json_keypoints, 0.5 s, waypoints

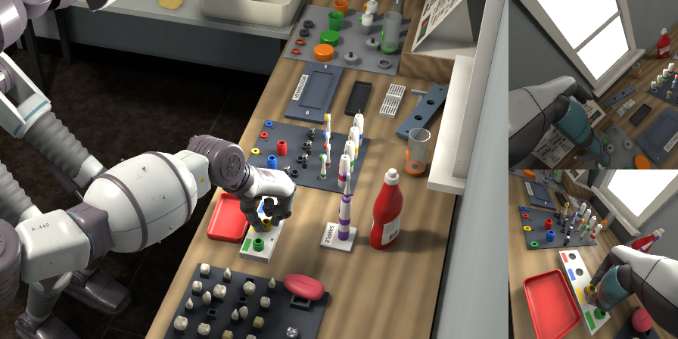R 640 39 37, -2 -2 -100, 55 84 -3, 5, tips 22 40 153, 24 76 155, 9 56 78. L 513 653 318, 0 0 -100, -100 0 0, 119, tips 21 13 152, 30 -130 154, 6 -130 154. Camera 1278 -934 1269, -41 60 -68, 83 55 -2
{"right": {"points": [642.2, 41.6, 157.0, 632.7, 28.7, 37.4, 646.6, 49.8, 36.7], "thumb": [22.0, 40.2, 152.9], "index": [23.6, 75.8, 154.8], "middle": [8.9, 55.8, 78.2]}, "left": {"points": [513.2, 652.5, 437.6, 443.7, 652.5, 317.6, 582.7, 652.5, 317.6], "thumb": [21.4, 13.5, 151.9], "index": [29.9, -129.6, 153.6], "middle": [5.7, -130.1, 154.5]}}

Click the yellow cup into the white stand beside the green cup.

{"right": {"points": [642.1, 41.7, 157.1, 632.3, 28.1, 37.6, 647.0, 50.5, 36.8], "thumb": [21.9, 39.0, 153.0], "index": [23.8, 77.8, 154.9], "middle": [8.9, 55.9, 78.1]}, "left": {"points": [513.1, 652.5, 437.7, 443.7, 652.5, 317.6, 582.7, 652.5, 317.7]}}
